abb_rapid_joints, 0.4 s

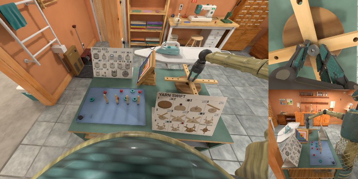R joints 98 54 63 78 100 71 -126, 836 -487 916, -1 1 -100, -54 -84 0, 29. Torso joints 721. Base. Head 3 50. Camera 127 3 1565, 64 4 -77, 6 -100 0
MoveAbsJ [98.3,54.0,62.5,78.5,100.0,71.0,-125.6], vmax, fine, tool0;
g_MoveTo 28.9;
Set_torso [721.0];
Set_base [0.0,0.0,0.0];
Set_head [3.3,50.1];

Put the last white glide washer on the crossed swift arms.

MoveAbsJ [98.2,53.8,62.5,78.3,100.1,70.9,-125.7], vmax, fine, tool0;
g_MoveTo 43.0;
